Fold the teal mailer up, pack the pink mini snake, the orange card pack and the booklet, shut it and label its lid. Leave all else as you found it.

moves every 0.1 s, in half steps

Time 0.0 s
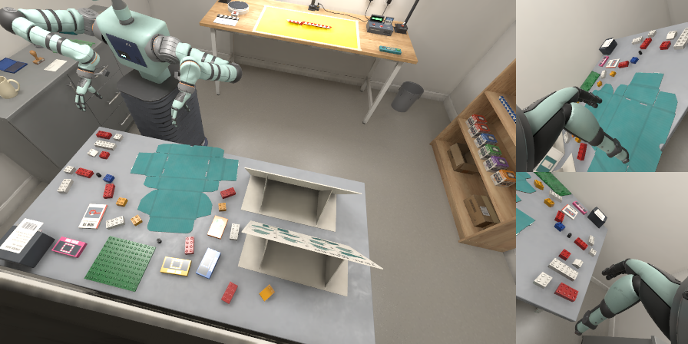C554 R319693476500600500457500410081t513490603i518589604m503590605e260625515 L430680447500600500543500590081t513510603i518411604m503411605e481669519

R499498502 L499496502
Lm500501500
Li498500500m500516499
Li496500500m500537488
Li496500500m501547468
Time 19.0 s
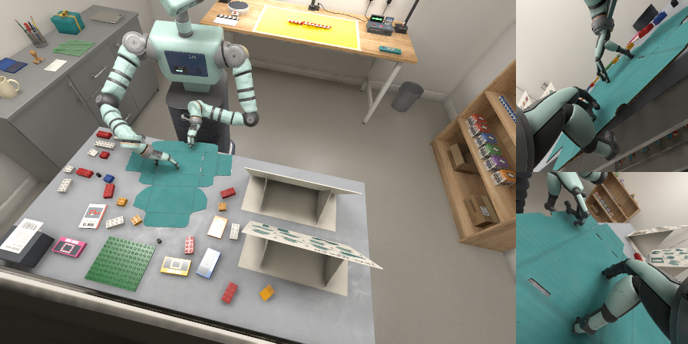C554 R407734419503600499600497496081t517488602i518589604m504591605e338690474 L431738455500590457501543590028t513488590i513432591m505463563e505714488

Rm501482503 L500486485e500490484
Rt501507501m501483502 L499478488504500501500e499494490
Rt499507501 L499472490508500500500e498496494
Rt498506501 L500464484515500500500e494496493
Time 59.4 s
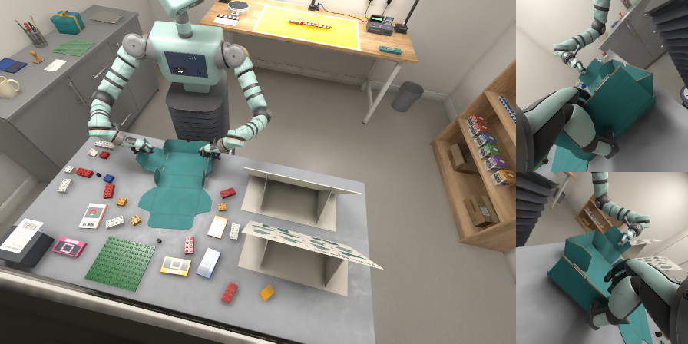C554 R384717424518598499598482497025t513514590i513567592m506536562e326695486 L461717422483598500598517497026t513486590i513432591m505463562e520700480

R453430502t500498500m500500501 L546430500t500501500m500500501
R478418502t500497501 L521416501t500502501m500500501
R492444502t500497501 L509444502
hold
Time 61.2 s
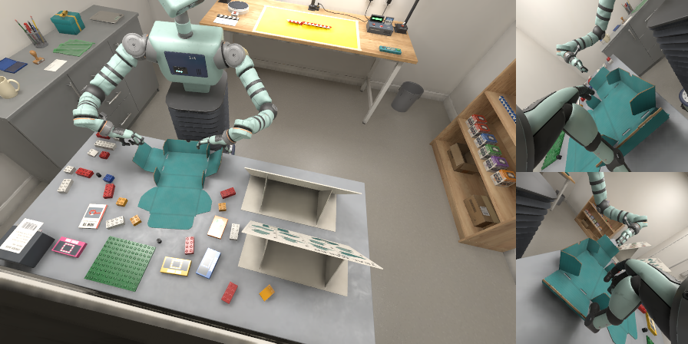C554 R379704424518598499598482497028t513511590i513567592m506537562e320687485 L466704422483598501598517497081t513531589i518390590m503390592e526692478

Rt501496507i500506508m499501510 Lm500499499
Rt502490512i502514513m498508527
Rt499483512i503517511m498532540
Rt500483506i504512505m499550532
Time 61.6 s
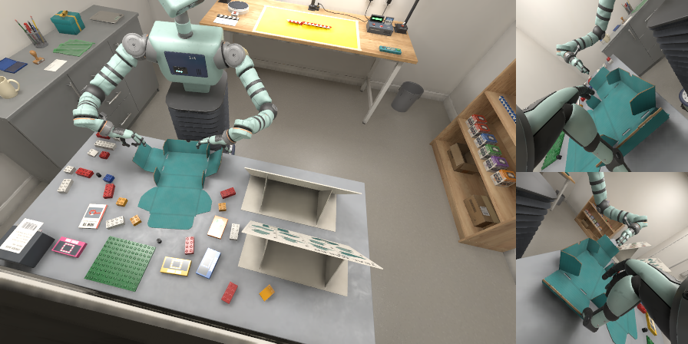C554 R379704424518598499598482497049t514501602i514582604m504544590e320687485 L466704422483598501598517497081t513531589i518390590m503389591e526692478

Rt501489501i503505501m500545516
Rt500494499i502503499m500523502
Rm500510499
hold
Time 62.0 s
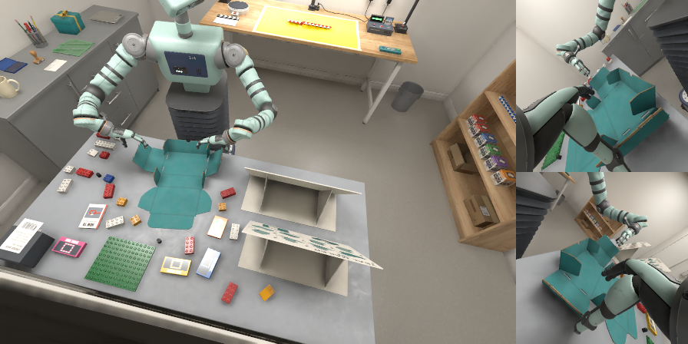C554 R379704424518598499598482497081t514489603i517587605m503587605e320687485 L466704422483598501598517497081t513531589i518390590m503389591e526692478

Rt499500500
L472494503496498493500t500494505i500506505m500506505
L429490506492498484500t500489509i500512509m500512509e461498471
L405494506487500481500t500489509i500512509m500512509e443500463
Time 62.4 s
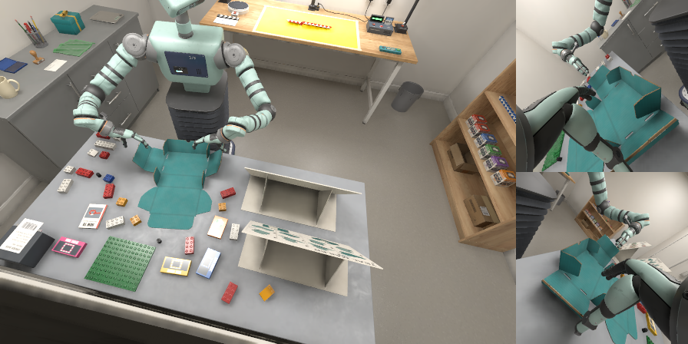C554 R380704424518598499598482497081t513489603i517587605m503589605e320687485 L459703422489599498599511497081t513527593i518395594m503394595e523692475

L398502504485500483500t500492506i500512508m500512508e435504465
L402514497483498490500t500495503i500512507m500512507e431516475
L409528491480498495500i500506503m500505503e429528488
L420536488479500499500t500495502i500506503m500505502
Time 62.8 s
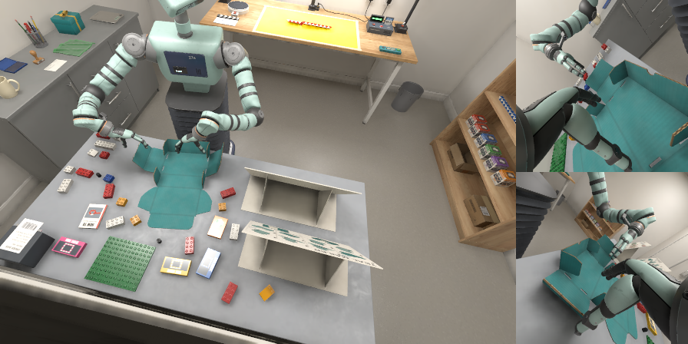C554 R379704424518598499598482497081t513489603i517587605m503589605e320687485 L437707420498599485600501497081t513518599i518409603m503408604e508695469

L431540489480500501500t500494503m500504501
L448544491482500503500i500499500m500501500
L469548492484500502500t500494501i500507502m500504501
L482550494486500502500t500499500i500501500m500501500
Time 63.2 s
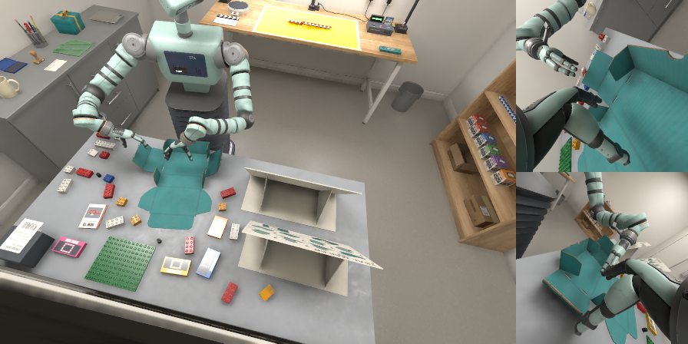C554 R379704424518598499598482497081t513489603i517587605m503589605e320687485 L425717417498596472600501497081t513512602i518411604m503411605e498702472

L490550494488500501500t500496502i500503501m500503501
L495552495492498500500t500484504i500509502m500506501
L498554501t500501500i500499500m500499500e486528524
L501546502496500501500t500501500i500499500m500499500
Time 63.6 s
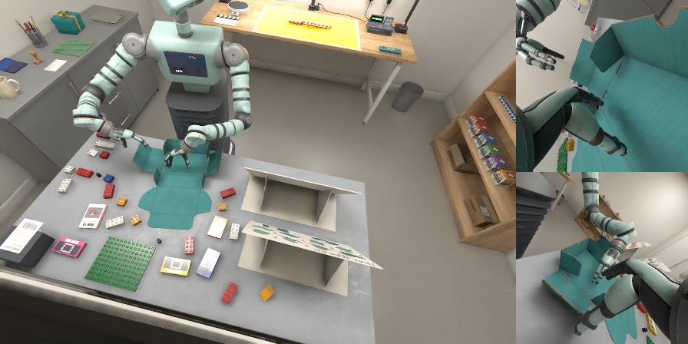C554 R379704424518598499598482497081t513489603i517587605m503590605e320687485 L423729416498594467600501497073t513503605i518418606m503415606e495708477

L501530502t500507498i500494498m500497499
L501522502
L501518502t500501500m500499500
L504518501i501497499
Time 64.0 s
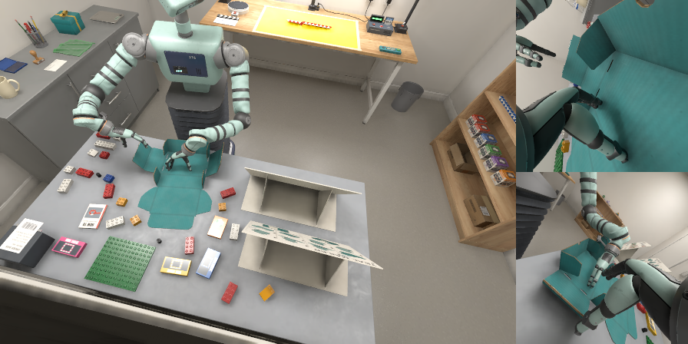C554 R379704424518598499598482497081t513489603i517587605m503589605e320687485 L422734416497594465600502497081t511510603i516415605m503412605e495710480

L504518499i502496499
Lt504499501
Li503496499
Ri501500500 Lt505499501i504496499
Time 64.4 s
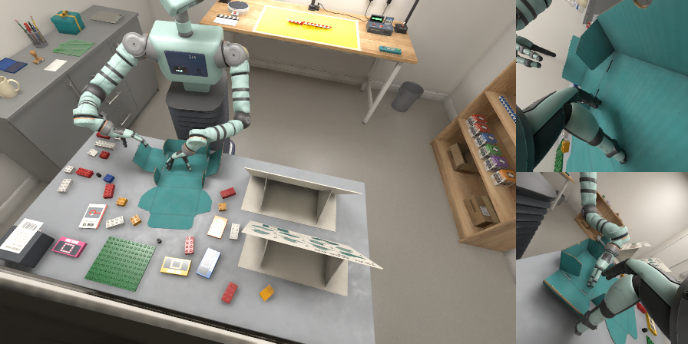C554 R379704424518598499598482497081t513489603i517587605m503589605e320687485 L422734416497594465600502497081t510510603i515413605m503412605e495710480

R508498508498514501500t500505501i500496500m500495500
R522500519497536497500i500496500e487532537 Lt506499501
R528500528495548495500i500498500m500495500e486542549 Li505499500
R530500529495550495500t500505501i500501499m500495500e488538551 Lt506498501
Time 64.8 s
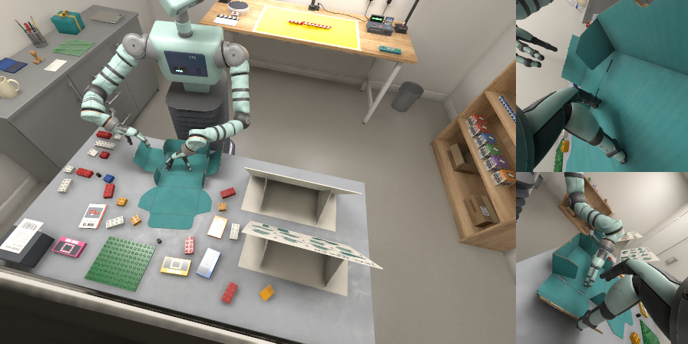C554 R383705428518598493595481475075t513494604i517580607m503585605e318692491 L422734416497594465600502497081t510510603i516411604m503412605e495710480

R532500529494552493500t500504500i500503498e493532545 Lt507498501
R532500529494552493500t500502500i500505498m500501500e498532540 Lt507498501i505500500
R532500529495550495500t500510501i500501500m500498500e509536533 Lt505498501i503500500
R532500529495550495500t500501500i500506498m500499500e521538525 Lt503493502i502504501m500502500
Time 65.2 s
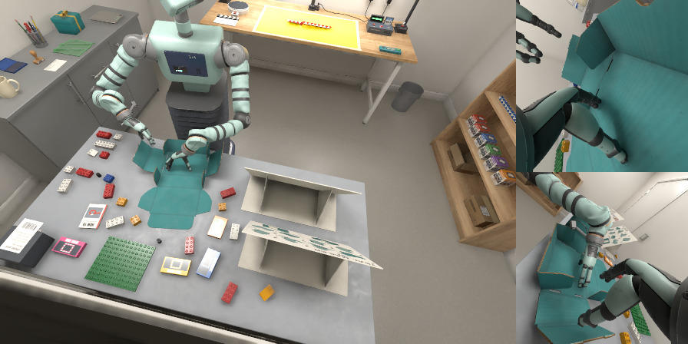C554 R390705434517597481577475441070t513499605i517580607m503583605e317700500 L422734416497594465600502498081t511510603i516410604m503412605e495710480

R532500529495552495500t500499500i500503498e532544519 Lt502488503i501508502m500504500
R532502527495552495500i500503498e545548513 Lt502486503i501509503m500504500
R532502527495552495500e560552509 Lt503484504i502510504m500504501
R532500527495552495500e577556509 Lt503485503i502510503
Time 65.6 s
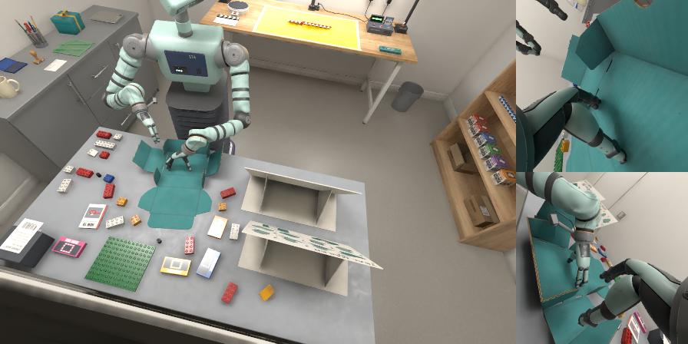C554 R397705440511595471547469417069t513498605i517580607m503581605e327710504 L422734416497594465600502498081t510509603i516411604m503415605e495710480

R531500525495552495500 Lt503486504m500502501
R532502527495552495500t500505501m500498500 Lt503491503i502505502m500501500
R531512525495550495500t500517501i500496501m500494500 Lt503493502i502503501m500499500
R528528522495544497500t501528499i500488502m500490500 Lt503495502i502502501
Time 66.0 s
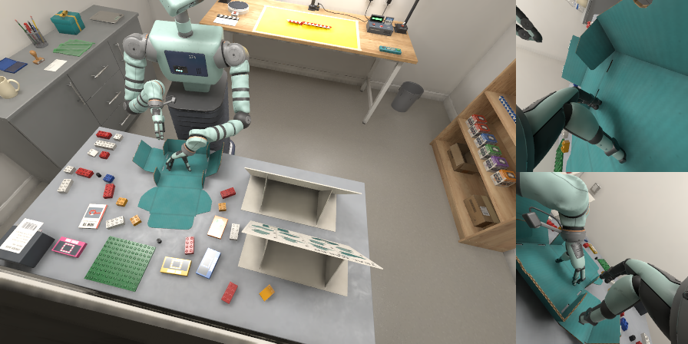C554 R403707446503593464510464407063t513503606i517579607m503579605e349722508 L422734416497594465600503497081t509508603i515413605m503415606e495710480

R518544514496530499500t501526497i500487501m500491499 Lt503497502i502502501m500498500
R507556502t500486499i501508498m500505500e480502518 Lt503498501i502501501
R499550490500502500500i501513497e466494503
R498532478t499479500i500512497m500507500e477492492 Lt504499501i502501501
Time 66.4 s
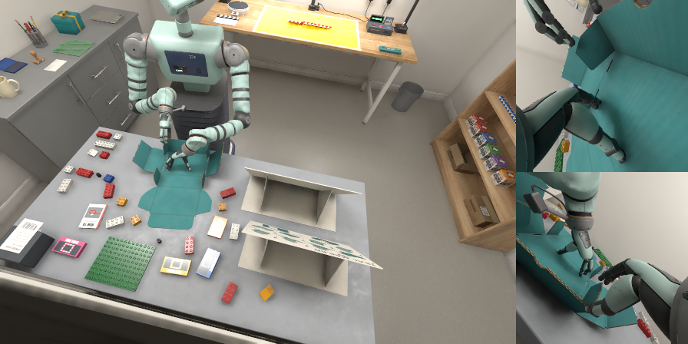C554 R406717447498592462497462408057t513508606i518578607m503578605e349724513 L422734416497594465600502497081t509509603i515413605m503414606e495710480

R499512471t500495499i500498499m500498500e490492484
R500496469t500496499i500500499m500501500e499492480 Lt504499501m500499500
R501488471e504492476
R499488473e505492478
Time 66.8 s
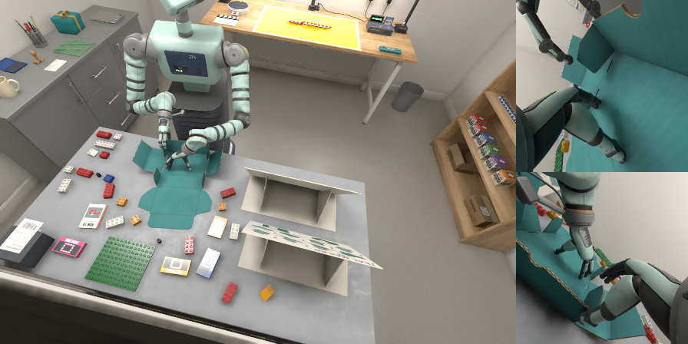C554 R406718441499593462498462407068t513499604i518580605m503579605e348722508 L422734416497594465600502497081t509509603i515412604m503413606e495710480

R498490476t500498500i500501500e502494483 Lt503496501i502503501
R499492480e500494485 Lt503492503i502506502m500502500
R500496484e501494487 Lt503486503i502509502m500504500
R500496484t500502500 Lt504489503i502508502m500503500
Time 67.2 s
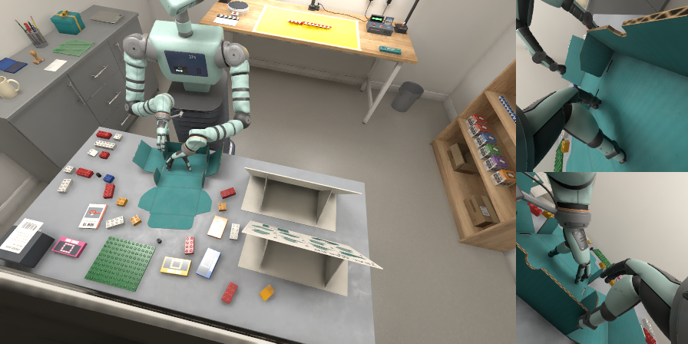C554 R405717436499593462498462407073t513495604i518581605m503580605e348721505 L423734416497594465600502497081t509509603i515412604m503414606e495710480

R499498496 Lt504492502i502506502m500501500
R500500516t500504501 Lt504494502i502505502m500499500
R502492531 Lt504496502i502504502m500498500
R500478533t500502500 Lt504497501i502503501
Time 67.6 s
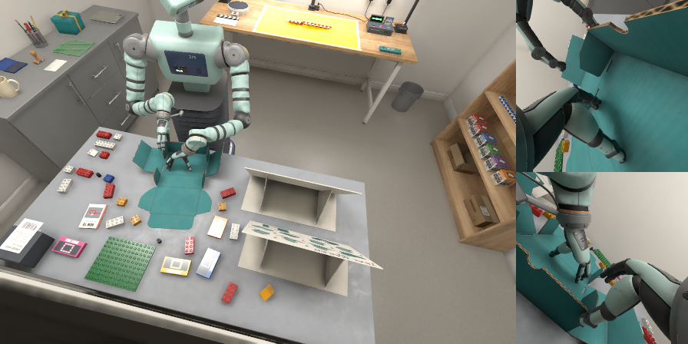C554 R405716439499593462498462407070t513498605i518581605m503580605e349722507 L423734416497594465600502497081t509509603i515412604m503415606e495710480

R501458529t500500499 Li502502501
R501436520t500499500e548506494 Lt503498501m501497500
R501446510e542502487 Lt503499501
R501474504e521500492 Li502501501
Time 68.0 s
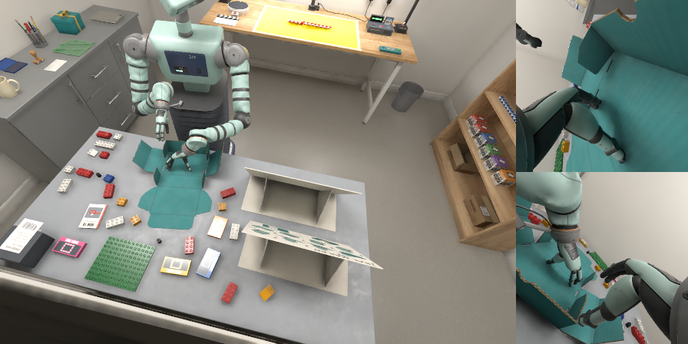C554 R405706444499593462498462407070t513498604i518581605m503580605e357723507 L423734416497594465600503497081t509509603i515412604m503414606e495710480

R500494500
Lm500499500
Lt504499501
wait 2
R501500498
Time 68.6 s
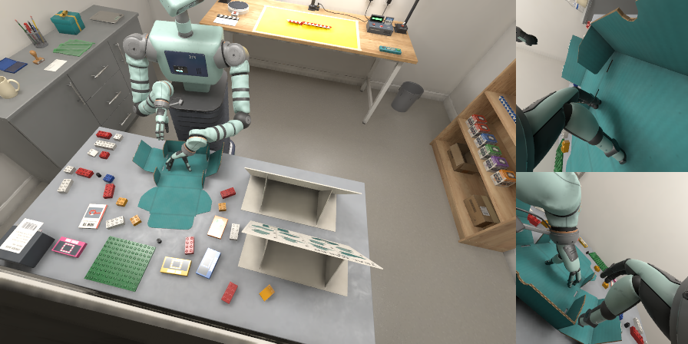C554 R405705444499593462498462407070t513498605i518581605m503580605e358723507 L422734416497594465600503497081t509509603i515412605m503413605e495710480

R501500496
hold
hold
R499498498502498499500i500499500m500499500
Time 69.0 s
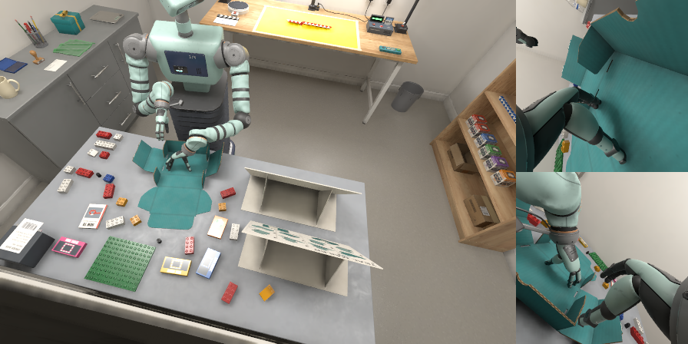C554 R406705443499593462498462407070t513498605i518581605m503580605e357723507 L422734416497594465600503497081t509509603i515412605m503413605e495710480

R491496488509480504500t500505500i500493500m500494500
R484494477517460508500t500511500i500488500m500488500
R481494474521452509500i500488500m500488500e451472463
R480494472521450509500t500510500i500488500m500488500
